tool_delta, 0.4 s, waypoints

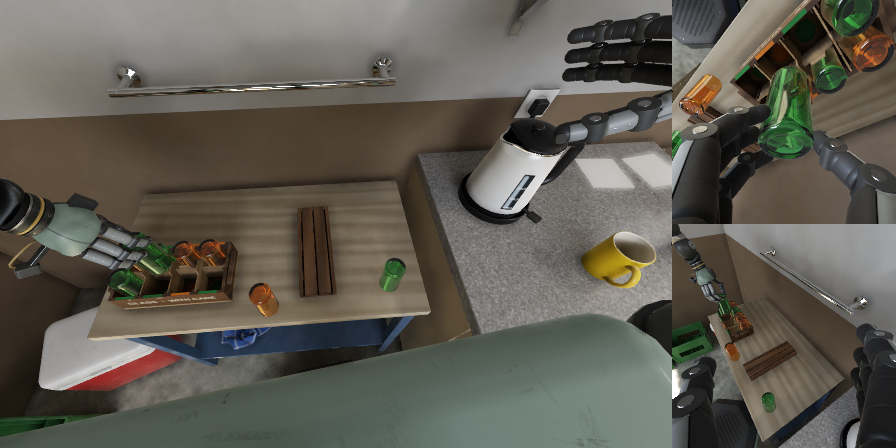R 264 164 286, -79 44 43, 45 -7 89, 126, tips 0 -75 145, 23 74 147, 0 74 147, -23 74 147. L -402 467 265, 26 94 24, -75 4 66, 45, tips 0 33 145, 23 -21 147, 0 -30 147, -23 -16 146. Base. Camera 708, 0 83 56, 100 0 0

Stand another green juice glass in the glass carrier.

R500500500500500500500t500500500i500500500m500500500r500500500 L550527525500501500485t500478494i500512496m500512497r500510496 B500500500
